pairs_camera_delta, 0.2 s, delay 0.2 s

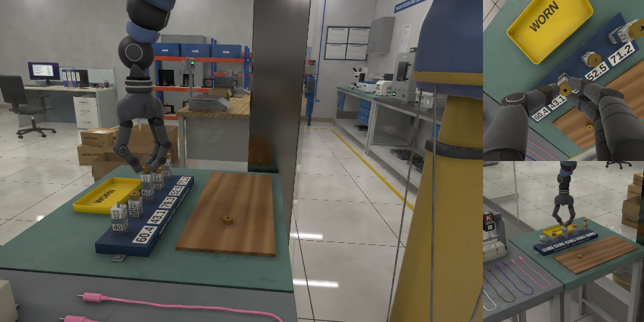R -244 7 750, -3 95 30, 75 -18 64, 12, tips 0 -18 176, 15 17 177, -15 17 177. Base. Camera 373, 3 -95 -31

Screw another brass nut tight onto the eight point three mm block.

position x=-1 y=-1 z=+3 rotation rx=-1.4 ry=+46.5 rz=+14.8 grip=-12 thumb thumb_x=+0 thumb_y=+11 thumb_z=-4 index index_x=+0 index_y=-9 index_z=-3 middle middle_x=+0 middle_y=-7 middle_z=-2 | base forward=+0 left=+0 turn_left=+0.0
